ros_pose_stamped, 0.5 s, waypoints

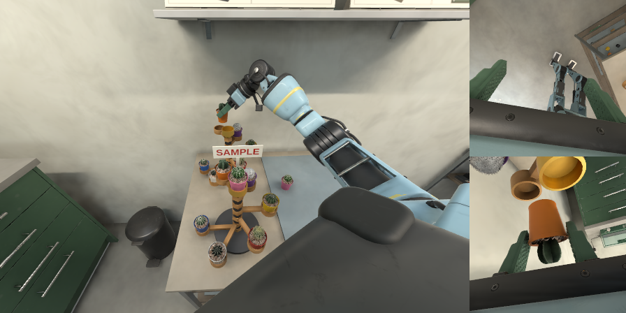R 696 -326 319, 49 51 -71, -72 70 0, 51. L 335 396 420, 0 0 -100, 26 -97 0, 110. Base. Head -32 40. Camera 149 -45 591, 65 -41 -64, -53 -85 0
right_pose: {position: {x: 0.6963, y: -0.3265, z: 0.3187}, orientation: {x: -0.358, y: 0.851, z: 0.151, w: 0.352}}
right_gripper: {position: 0.0507}
left_pose: {position: {x: 0.3345, y: 0.3963, z: 0.4199}, orientation: {x: 0.991, y: 0.131, z: 0.001, w: 0.001}}
left_gripper: {position: 0.1100}
base: {forward: 0.0000, left: 0.0000, turn_left: 0.000}
head: {pan: -0.559, tilt: 0.698}

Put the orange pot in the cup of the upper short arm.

right_pose: {position: {x: 0.7173, y: -0.3233, z: 0.2920}, orientation: {x: -0.349, y: 0.855, z: 0.146, w: 0.355}}
right_gripper: {position: 0.0377}
left_pose: {position: {x: 0.3342, y: 0.3960, z: 0.4203}, orientation: {x: 0.991, y: 0.131, z: 0.001, w: 0.001}}
